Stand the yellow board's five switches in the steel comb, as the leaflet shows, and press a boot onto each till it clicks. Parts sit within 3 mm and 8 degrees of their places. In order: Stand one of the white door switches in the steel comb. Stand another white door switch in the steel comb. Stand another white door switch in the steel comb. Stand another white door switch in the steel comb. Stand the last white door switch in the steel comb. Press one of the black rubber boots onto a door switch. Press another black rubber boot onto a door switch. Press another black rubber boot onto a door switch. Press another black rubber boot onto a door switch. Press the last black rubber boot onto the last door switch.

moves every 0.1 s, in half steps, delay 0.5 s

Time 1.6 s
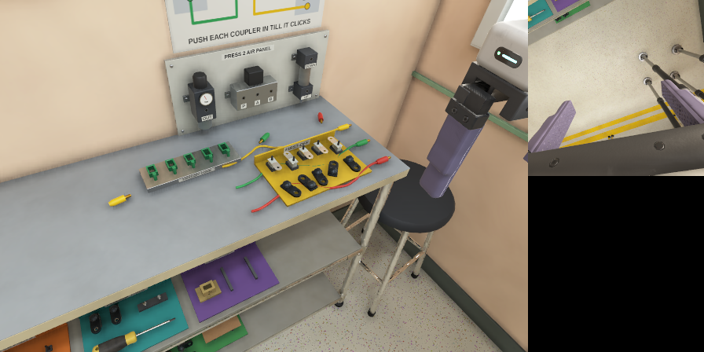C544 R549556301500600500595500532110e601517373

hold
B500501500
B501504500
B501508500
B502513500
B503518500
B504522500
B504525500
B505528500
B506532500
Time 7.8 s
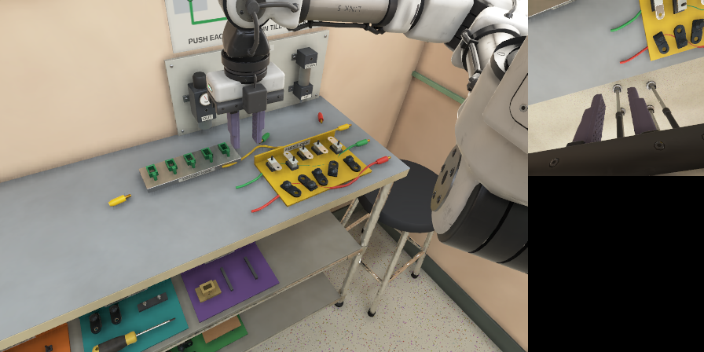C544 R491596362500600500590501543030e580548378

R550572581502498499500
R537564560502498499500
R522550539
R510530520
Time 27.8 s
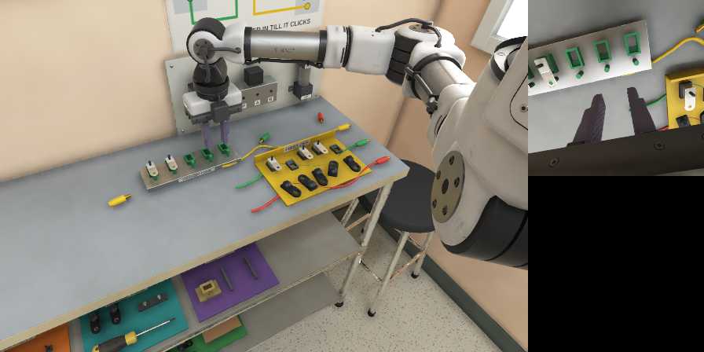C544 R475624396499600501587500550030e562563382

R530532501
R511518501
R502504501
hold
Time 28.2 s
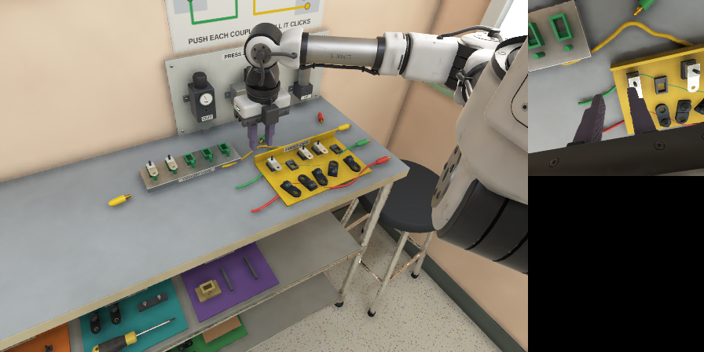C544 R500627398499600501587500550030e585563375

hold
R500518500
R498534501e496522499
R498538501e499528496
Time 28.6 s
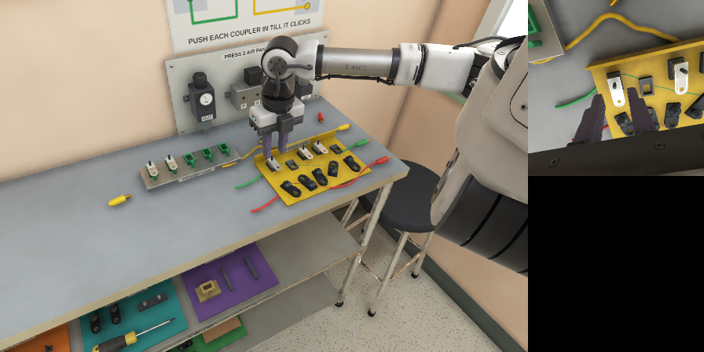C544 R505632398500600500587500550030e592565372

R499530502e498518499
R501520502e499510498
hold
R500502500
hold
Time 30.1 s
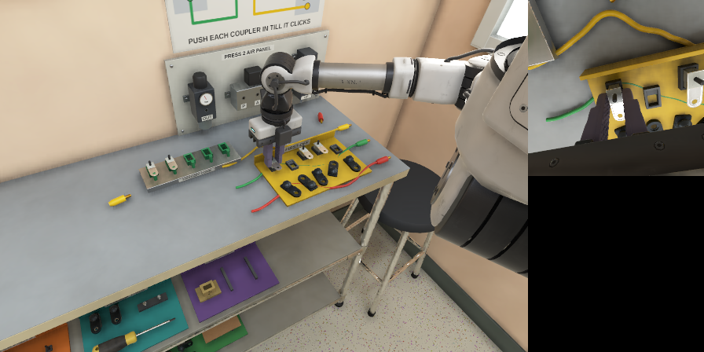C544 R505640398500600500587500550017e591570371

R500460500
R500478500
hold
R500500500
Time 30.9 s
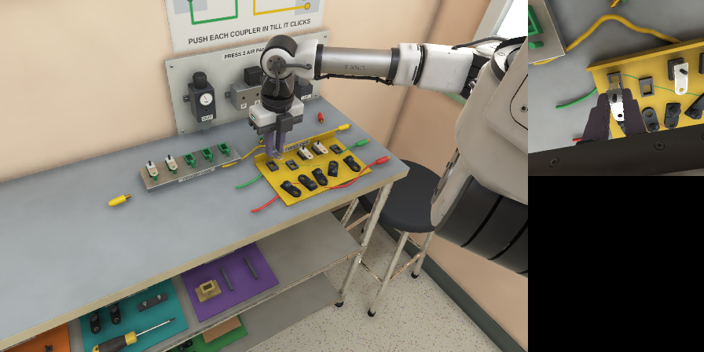C544 R505631398500600500587500550017e592566372

R411462504
R386462503
R368474504e376496539
R359488505
R363500504
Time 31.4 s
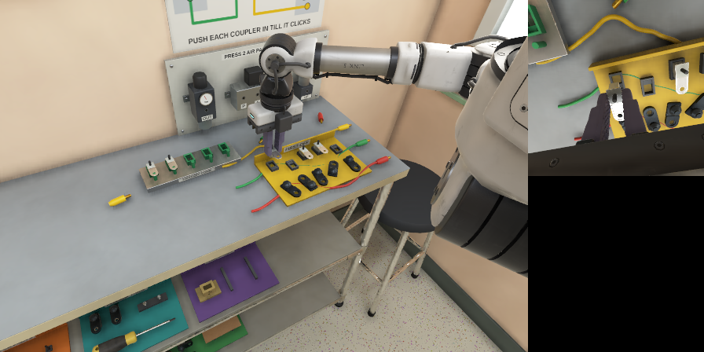C544 R503630398500600500587500550017e590565373

R378506503
R409522502
R442532503
R475526501
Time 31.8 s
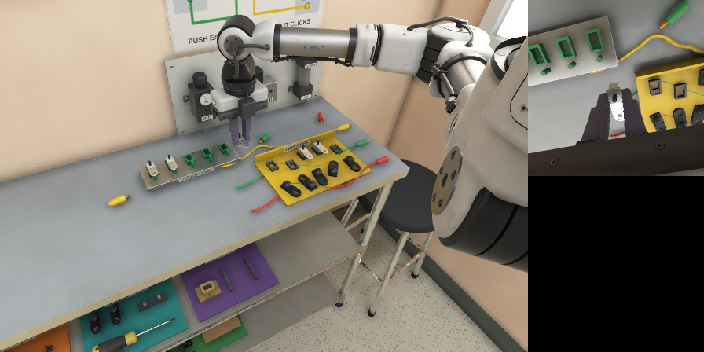C544 R486623399500600500587500550017e571562380

hold
R500502500
hold
hold
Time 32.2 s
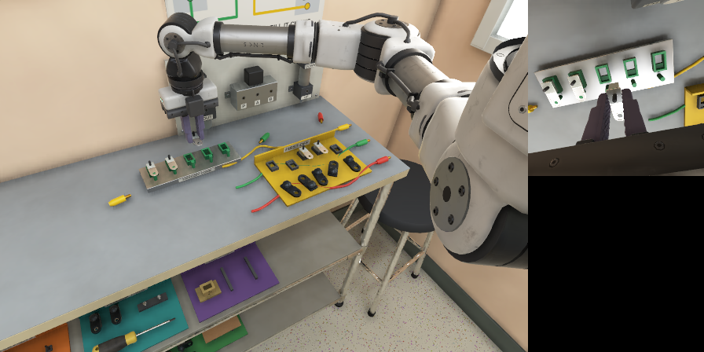C544 R459623399500600500587500550017e546563383

R500516500
R500530500
R499536498500498500500
R500530500
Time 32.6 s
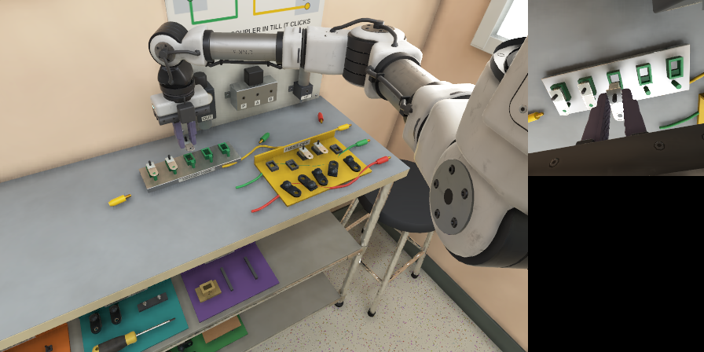C544 R454628399499600500587500550017e543564382

R500522500
R501518502
R500514500
R500514500
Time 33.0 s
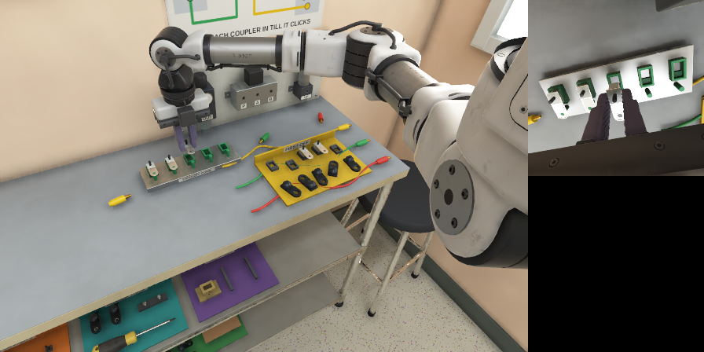C544 R454631399500600500587500550017e543566382

hold
R500504500
hold
hold
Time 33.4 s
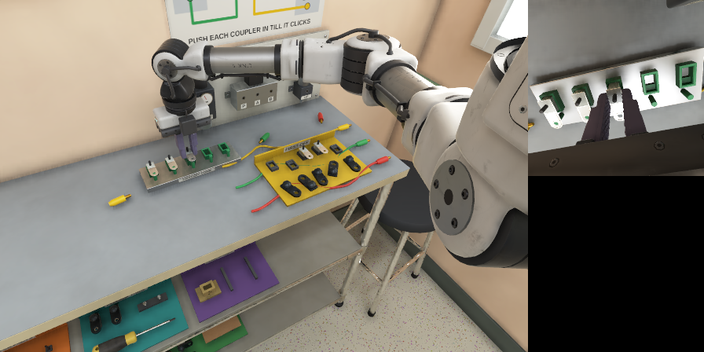C544 R454636399500600500586500550017e543568382

R500504500500500500513
hold
hold
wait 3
R500482500
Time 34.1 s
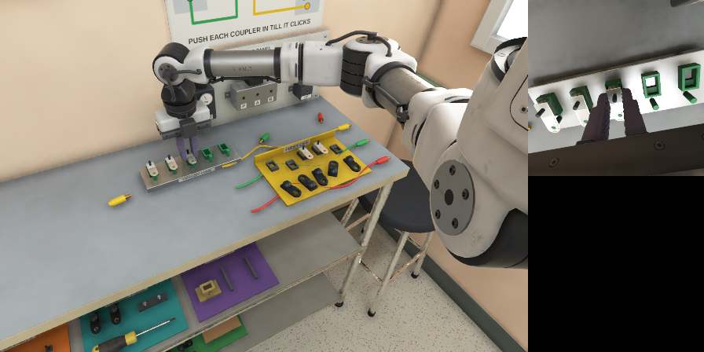C544 R454637399499600500586500550017e543569382

R500456500
R522442504
R559448507e557482504
R598462514
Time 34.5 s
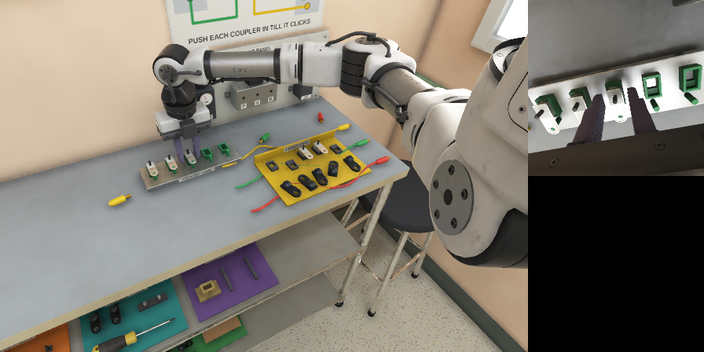C544 R454638399499600500586500550030e543569382

R625468519
R642476520500502500500
R648484520
R650494519
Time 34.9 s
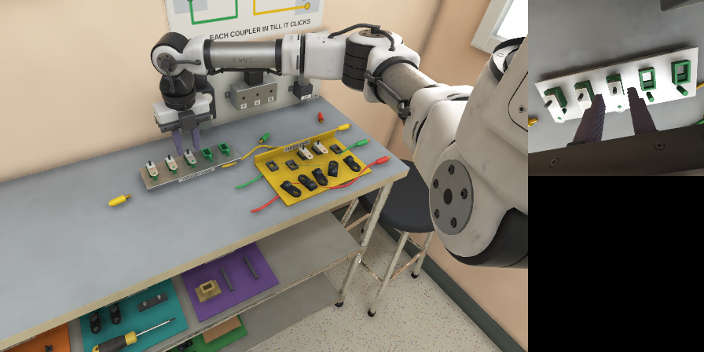C544 R455631399499600500586500550030e544565382

R650502519e623504450
R643512517
R632524516
R607534514
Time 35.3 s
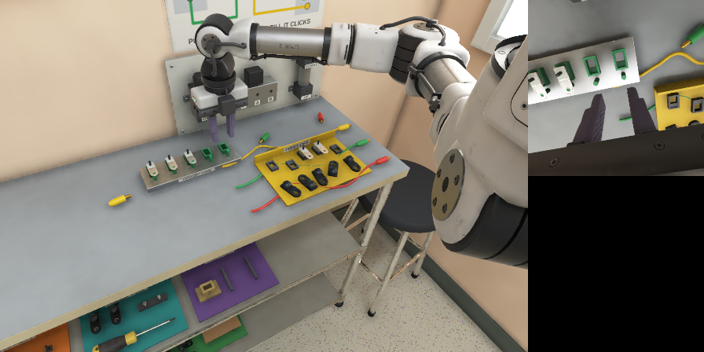C544 R479624403499600501587500550030e567562381

R572542510
R537538505
R515522502
hold
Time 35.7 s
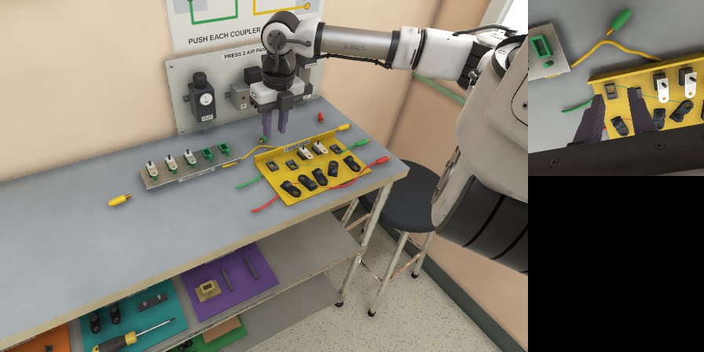C544 R505623407499600501587500550030e593562372

hold
R530504518
R560512534
R560520532e521510481
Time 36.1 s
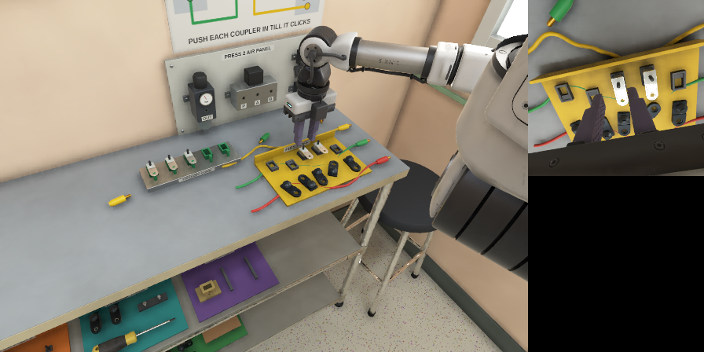C544 R525631409499600501587500550030e603565364

R534524517e511516488
R511528507
R503528503
R500520500
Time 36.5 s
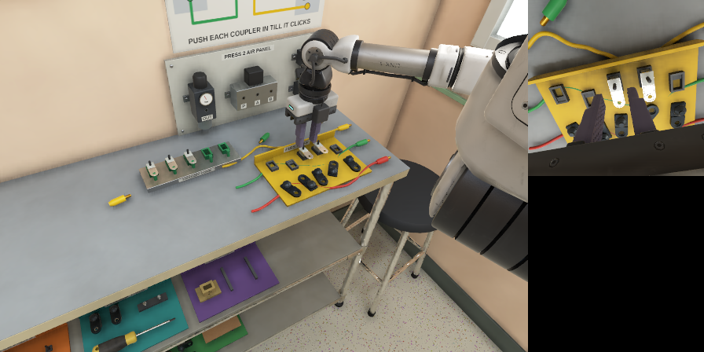C544 R525632410499600501587500550030e604565364

R500510500
hold
hold
R500500500500500500470
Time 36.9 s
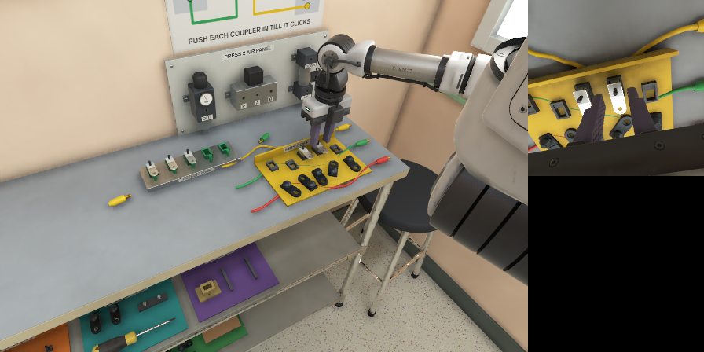C544 R535637415499600501587500550030e607567361

hold
hold
hold
hold
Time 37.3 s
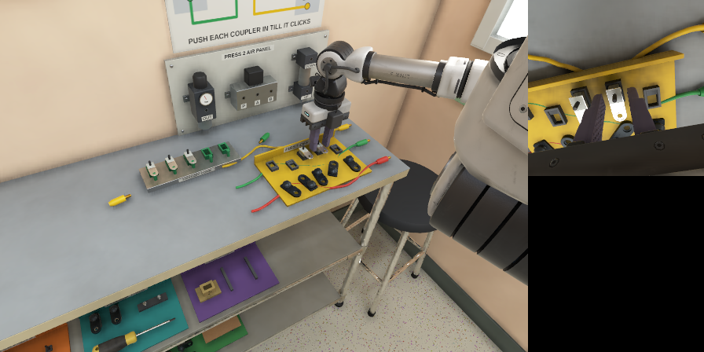C544 R535640416499600501587500550030e607568361

hold
R500498500
R500488500
R500476500
R500462500
R500454500
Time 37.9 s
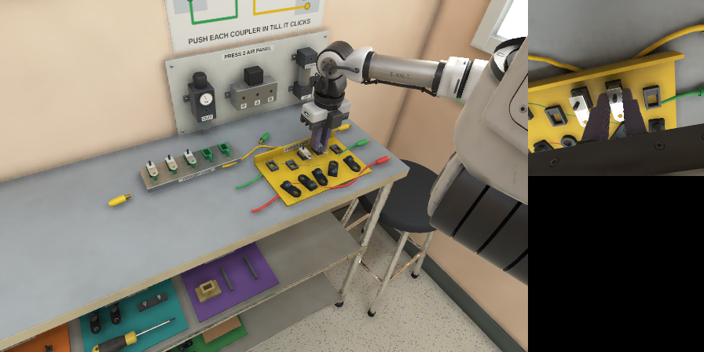C544 R535640416499600501587500550017e607568361

R500466500
hold
hold
hold
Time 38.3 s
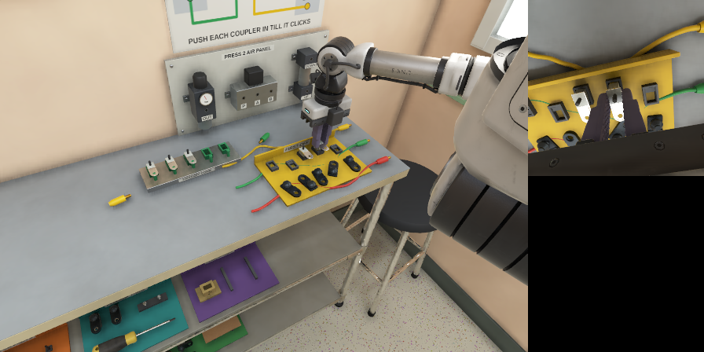C544 R535638415499600501587500550017e607567361

R476488497
R448474493
R417462489e451488540
R400460486e439490546
R385464485e423490550
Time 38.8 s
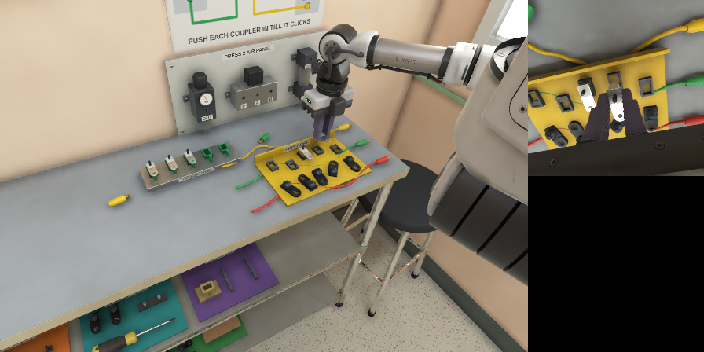C544 R535631415499600501587500550017e608564361

R374470484e410486554
R368482484e402496550
R367492482500500500500
R367500482
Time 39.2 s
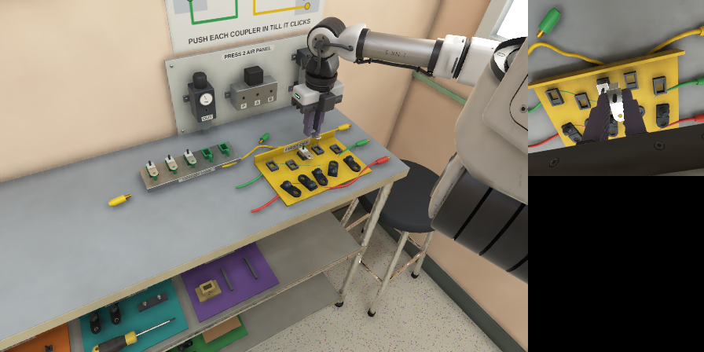C544 R526627414499600501587500550017e603562365

R370508483
R378514484
R395520486
R426530489
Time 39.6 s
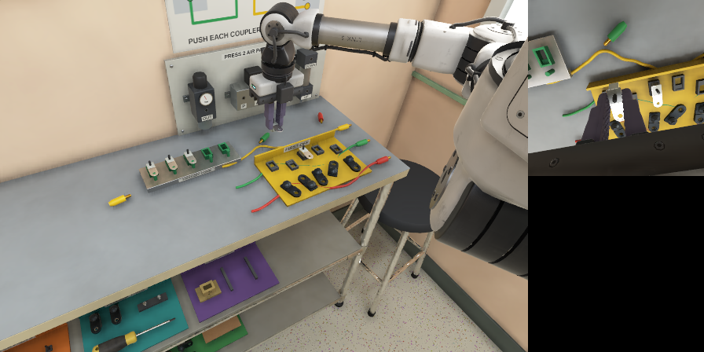C544 R505621411500600501587500550017e585560375

R455534495
R479524498
R494510500
hold
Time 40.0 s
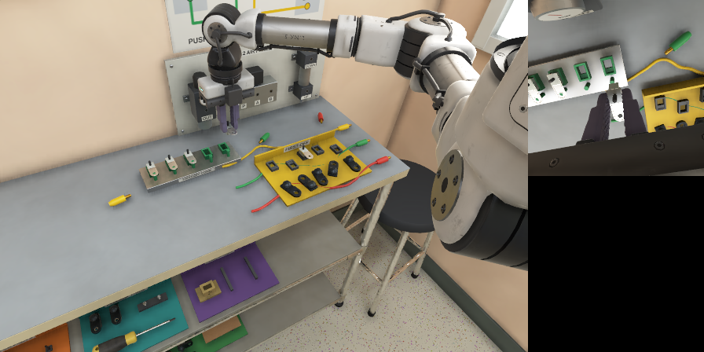C544 R478621407500600500587500550017e562560382

hold
hold
R499516498
R499530498
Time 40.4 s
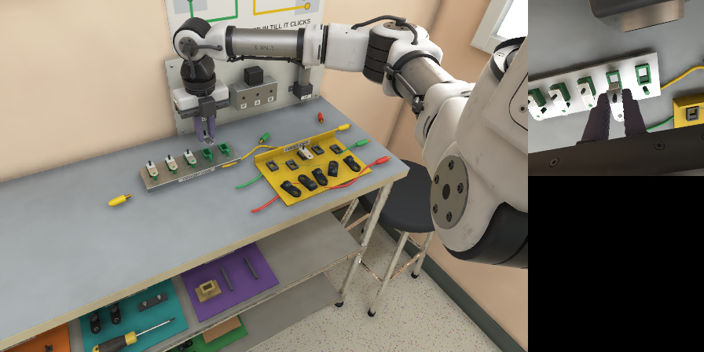C544 R464628405500600500587500550017e552563383

R501536498
R502528499
R500522500
R499518502
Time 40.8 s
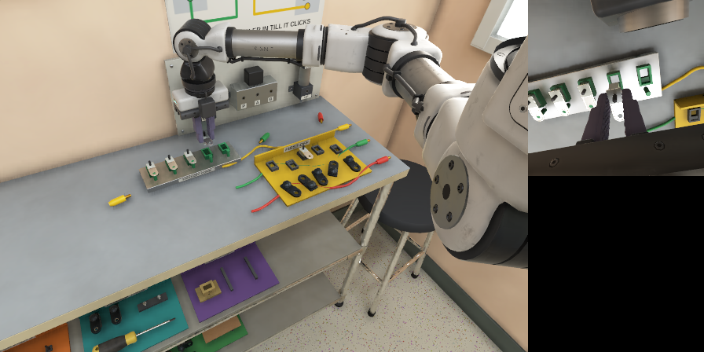C544 R464628405499600500587500550017e552563383

R499516502
R500514500
hold
hold
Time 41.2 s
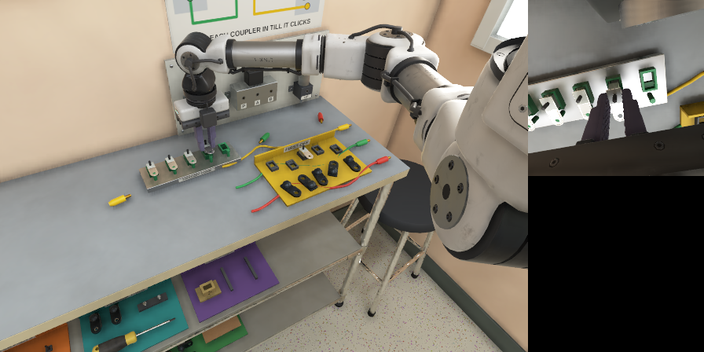C544 R464634405500600500587500550017e552566382

R500502500500500500513
hold
hold
hold
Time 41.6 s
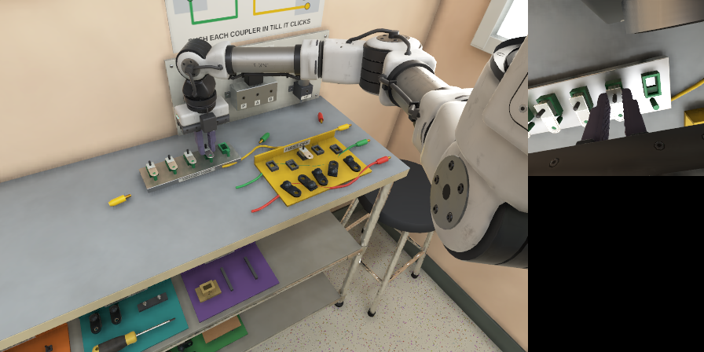C544 R464637405500600500587500550017e551568382

R500502500
hold
R500496500
R500470500e502492501
R506446500
R534444502
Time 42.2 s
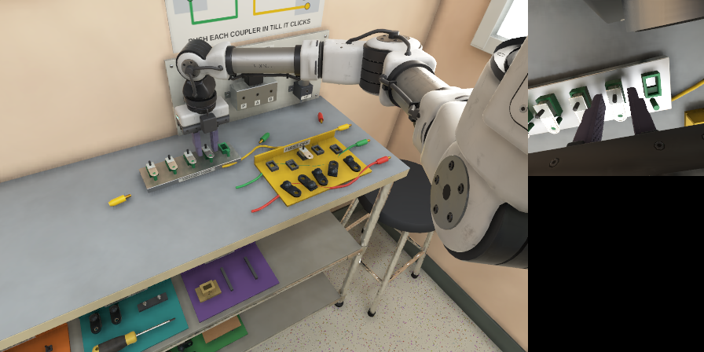C544 R464638405499600501587500550030e551568382

R568460504
R600472507
R617474508
R628482509e611492473
R630490509e612498462
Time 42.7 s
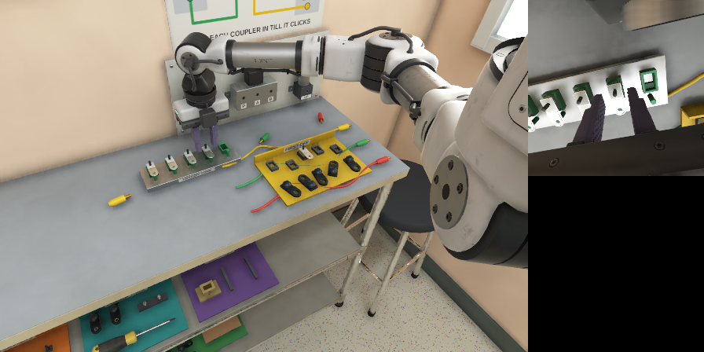C544 R464634405499600501587500550030e552566382

R632500508e609504454
R630506509
R619518506
R600524507
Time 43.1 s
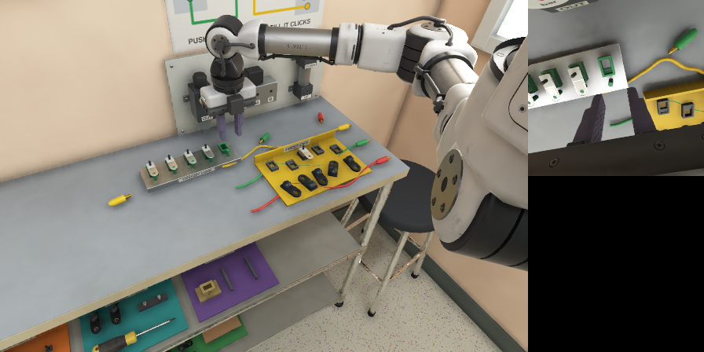C544 R482625406499600501587500550030e570562380

R570534504
R543538504
R519528501
hold
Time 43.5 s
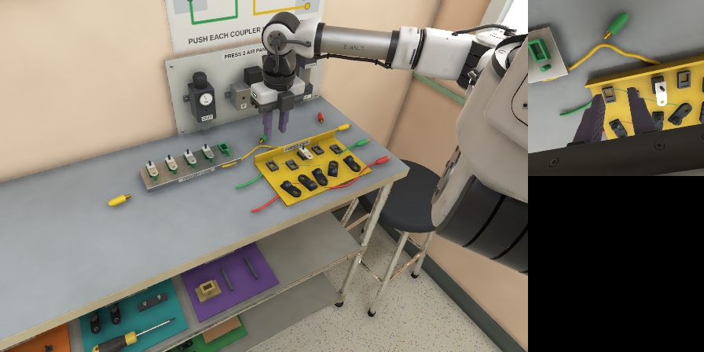C544 R506624408499600501587500550030e592562372

hold
hold
R500516500
R500532500
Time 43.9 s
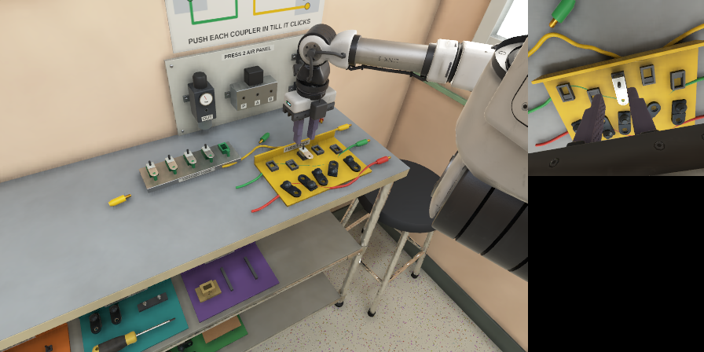C544 R524630410499600501587500550030e603564365

R500538500
R500530500
R500520500
R500510500
hold
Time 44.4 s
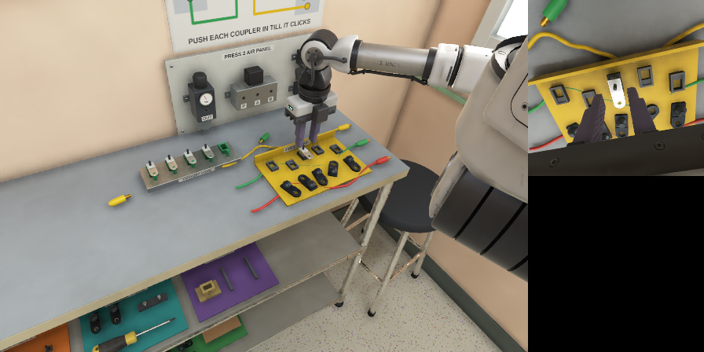C544 R525633410500600501587500550030e603565364

hold
R500500500498502501470
hold
R500500500500500500500
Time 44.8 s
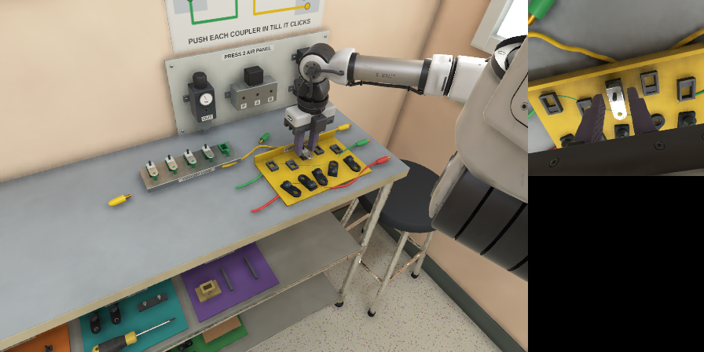C544 R525639410500600501587500550030e603568364

hold
hold
hold
R500494500
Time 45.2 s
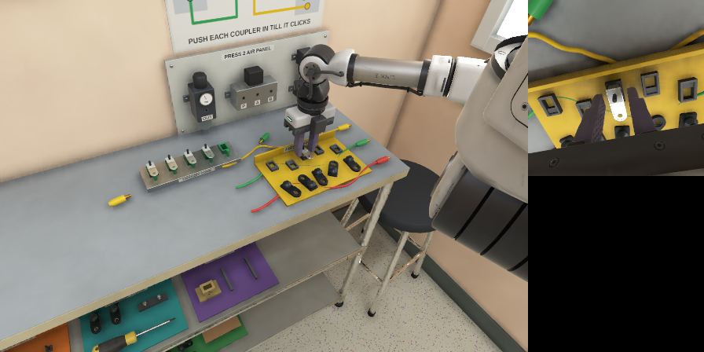C544 R525640410499600500587500549029e603568364

R500482500
R500468500e504492499
R500456500
R500460500
R500476500
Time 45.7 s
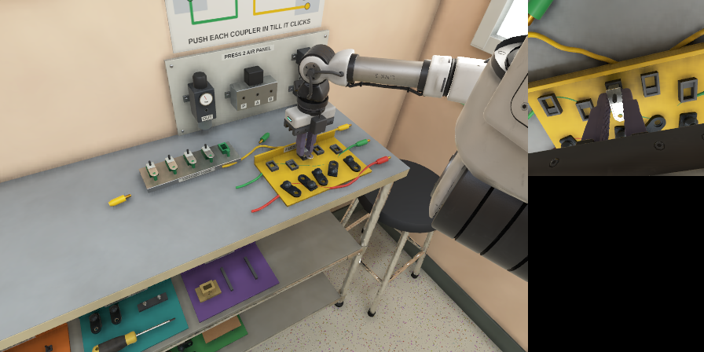C544 R525640410499600500587500549017e603568364

hold
hold
R473484502
R444468502
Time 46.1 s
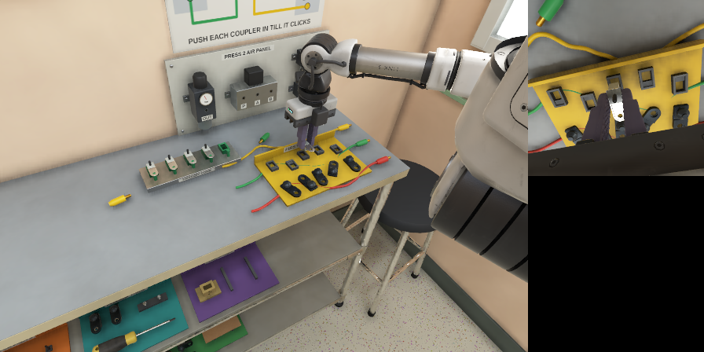C544 R525633410499600501587500549017e603566364

R407460503
R386464503
R366474505
R359486503
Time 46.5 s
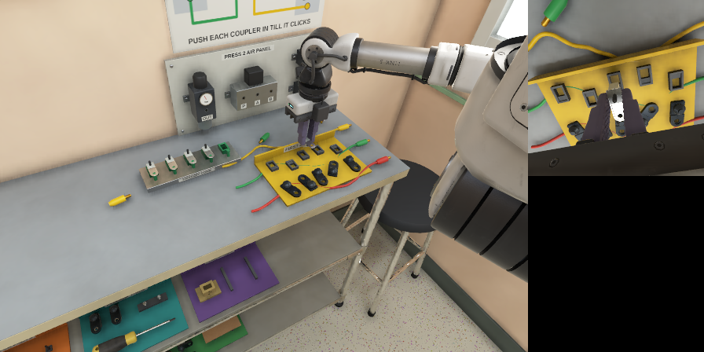C544 R525631410500600500587500549017e604564364

R363498504e381504542
R378508503502498499500e388514530
R409522502e415516517
R442532501
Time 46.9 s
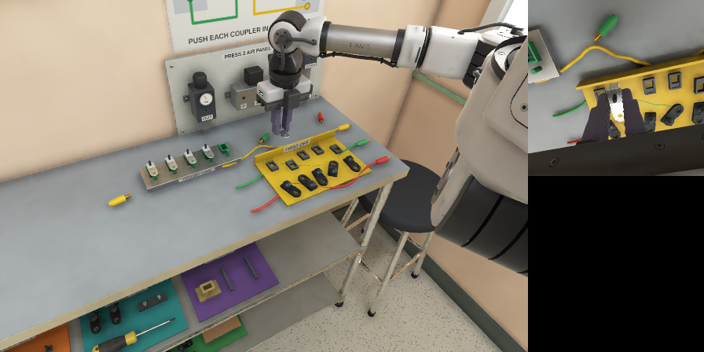C544 R506623410500600500587500549017e591561372

R475526501
hold
hold
hold
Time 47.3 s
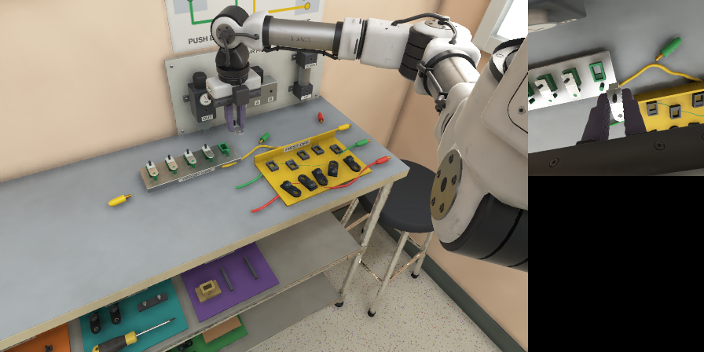C544 R479623410500600500587500550017e567561381

hold
R500518500
R499532498
R499538498
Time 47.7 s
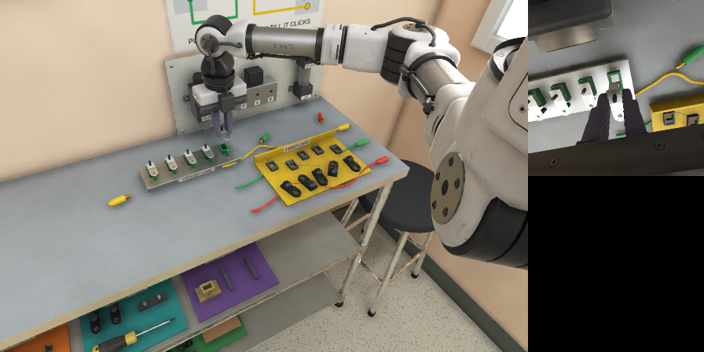C544 R474627410500600501587500550017e560563382

R502530499
R500522500
R501516502
R499516502
R500514500
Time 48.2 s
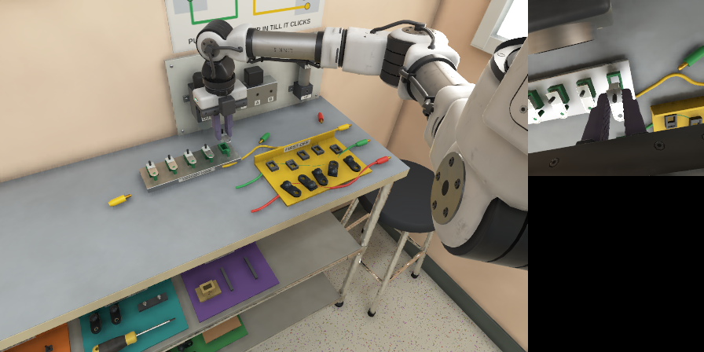C544 R474631410500600501587500550017e560565382

R500510500
hold
hold
R502502499500500500513
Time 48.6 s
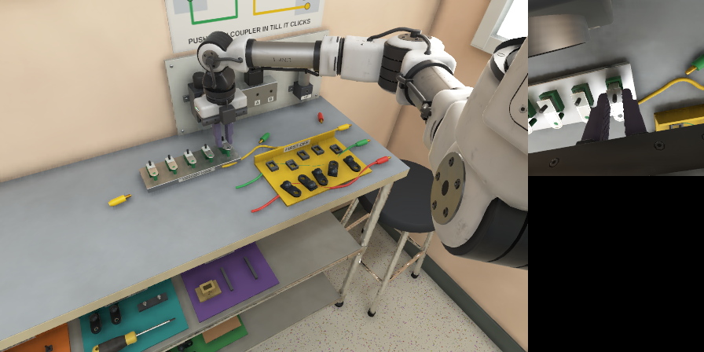C544 R474636410500600501587500550017e559567382

hold
hold
hold
R500484500
R498456501
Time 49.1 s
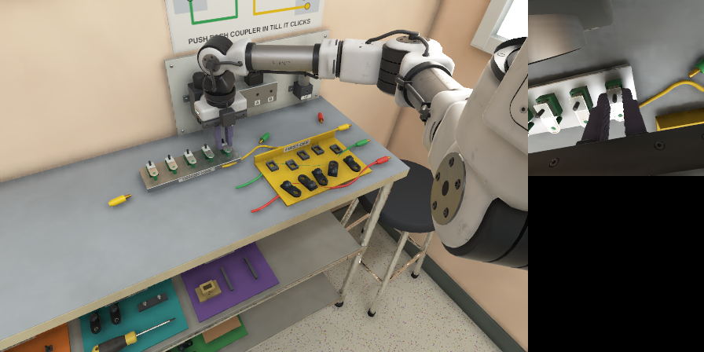C544 R474637411500600501587500550017e559568381

R520442496500504500500
R557448489500510500500
R597462483498520501500
R625470479498532501500e621494466
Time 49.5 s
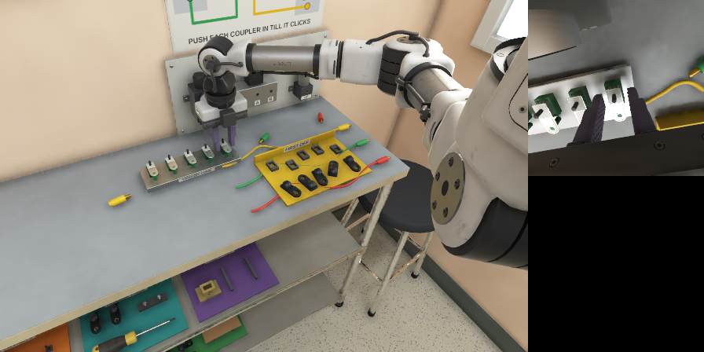C544 R474638410500600501587500550030e559568381

R639478475498544501500e634502451
R644484473500552500500
R646496473500554500500
R649506474500554500500
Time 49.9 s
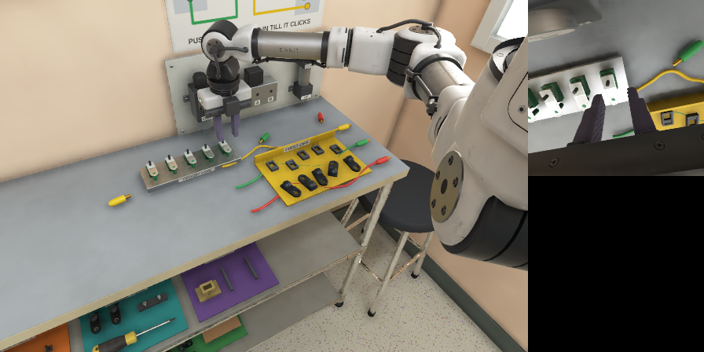C544 R479628410500600501588500547030e565563381

R641524474498550501500
R625540477498542499500
R597552481498530499500e559528434
R564556489499518498500e536532454
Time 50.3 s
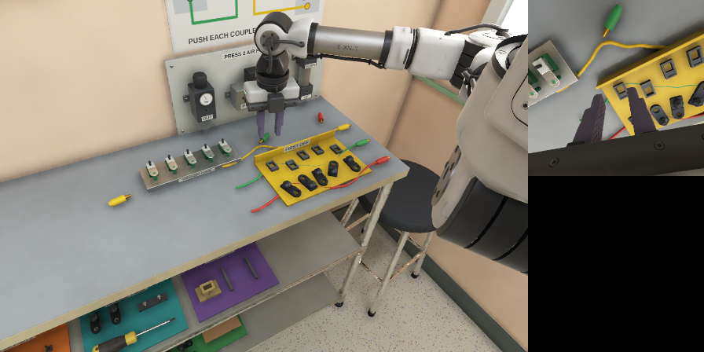C544 R506623405499600501598500521030e591562373

R534544494500508500500
hold
R502506499
hold
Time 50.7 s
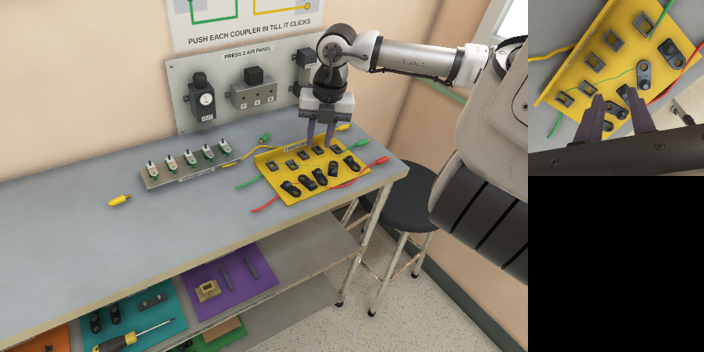C544 R534627401499600501599501487030e613564356

R500500500
R500502500
R500516500
R500532500
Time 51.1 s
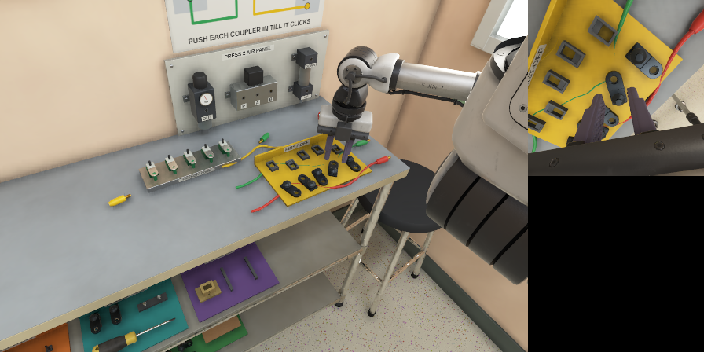C544 R543636399499600500598501479030e619568349

R500536500
R499532498
R500520500
R500510500
